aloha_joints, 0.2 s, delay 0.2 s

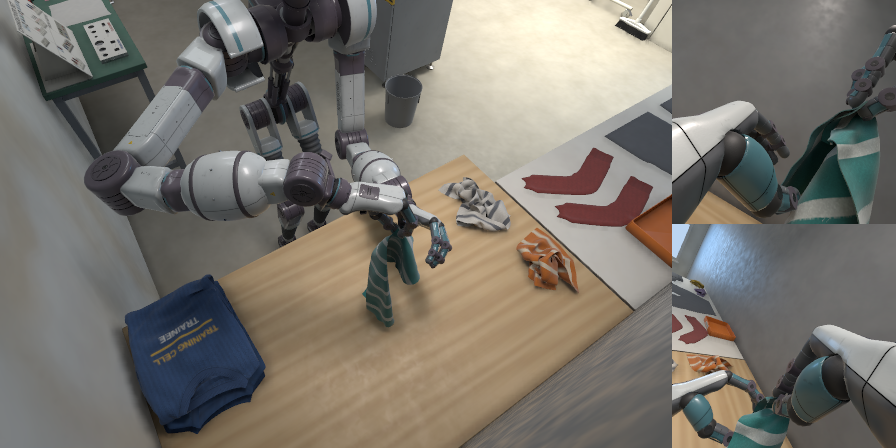R joints 99 60 -68 112 80 -40 9, 749 -137 1197, 31 32 -89, 63 63 45, 0, tips 21 44 154, 30 61 154, 7 61 153. L joints 33 -7 -19 106 -13 -19 67, 790 -89 1063, 68 -71 -17, -67 -52 -53, 45, tips 22 -25 153, 30 -90 155, 6 -90 154. Torso joints 490. Base. Camera 1095 -546 1971, -46 31 -83, 57 82 0
[0.581, -0.116, -0.325, 1.849, -0.227, -0.327, 1.169, 0.38, 0.022, -0.025, 0.153, 0.030, -0.090, 0.155, 0.006, -0.090, 0.154, 1.721, 1.042, -1.180, 1.958, 1.394, -0.690, 0.158, 0.00, 0.021, 0.044, 0.154, 0.030, 0.061, 0.154, 0.007, 0.061, 0.153, 0.490, 0.000, 0.000, 0.000]

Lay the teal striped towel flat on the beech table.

[0.581, -0.115, -0.325, 1.850, -0.227, -0.327, 1.169, 0.28, 0.022, -0.031, 0.153, 0.030, -0.084, 0.155, 0.006, -0.084, 0.155, 1.721, 1.043, -1.180, 1.958, 1.394, -0.691, 0.158, 0.00, 0.025, 0.076, 0.141, 0.029, 0.042, 0.146, 0.007, 0.054, 0.150, 0.490, 0.000, 0.000, 0.001]
